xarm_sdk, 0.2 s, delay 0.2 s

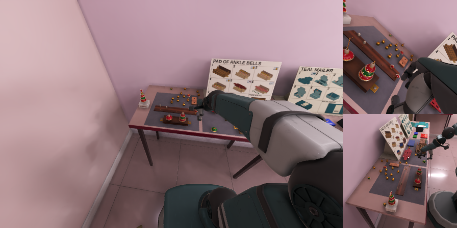R 480 23 107, 3 6 -100, 100 -6 3, 26, tips 16 18 106, 16 76 108, 7 44 74. Base. Camera 20 173 579, 70 0 -71, 0 -100 0
arm.set_servo_cartesian([479.8, 22.8, 107.0, 178.3, -3.4, 86.4])
arm.set_gripper_position(233)
arm.move_thumb(16.0, 18.4, 106.4)
arm.move_index(16.5, 75.5, 107.8)
arm.move_middle(6.7, 43.7, 73.9)
base.move(0.0, 0.0, 0.0)

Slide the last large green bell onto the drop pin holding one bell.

arm.set_servo_cartesian([454.4, -72.1, 60.6, 179.6, -0.7, 76.5])
arm.move_thumb(15.8, 18.4, 107.2)
arm.move_index(16.1, 75.6, 107.8)
arm.move_middle(6.7, 43.7, 74.0)
